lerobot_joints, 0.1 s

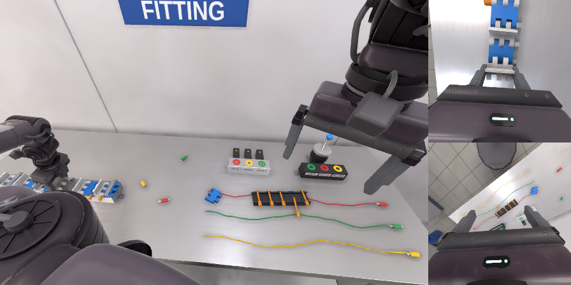R joints 146 11 -102 97 -84 54 173, 374 9 444, 0 0 -100, 0 100 0, 110. L joints 81 113 -109 74 -62 -8 -7, 117 771 74, -16 28 -95, 87 49 0, 56. Torso joints 855. Base. Camera 121 51 671, 60 41 -69, 57 -82 0
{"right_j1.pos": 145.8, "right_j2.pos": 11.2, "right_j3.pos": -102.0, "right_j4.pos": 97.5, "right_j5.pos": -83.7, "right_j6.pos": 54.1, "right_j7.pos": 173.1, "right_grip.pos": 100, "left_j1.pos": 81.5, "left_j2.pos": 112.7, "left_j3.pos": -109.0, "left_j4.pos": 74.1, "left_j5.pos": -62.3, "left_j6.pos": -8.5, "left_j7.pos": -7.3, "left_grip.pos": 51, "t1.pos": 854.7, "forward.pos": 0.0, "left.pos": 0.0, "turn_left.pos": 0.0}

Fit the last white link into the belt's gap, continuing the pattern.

{"right_j1.pos": 145.8, "right_j2.pos": 11.2, "right_j3.pos": -102.0, "right_j4.pos": 97.5, "right_j5.pos": -83.7, "right_j6.pos": 54.1, "right_j7.pos": 173.1, "right_grip.pos": 100, "left_j1.pos": 81.5, "left_j2.pos": 112.6, "left_j3.pos": -109.2, "left_j4.pos": 74.0, "left_j5.pos": -62.2, "left_j6.pos": -8.4, "left_j7.pos": -7.2, "left_grip.pos": 42, "t1.pos": 854.7, "forward.pos": 0.1, "left.pos": -0.1, "turn_left.pos": 0.0}
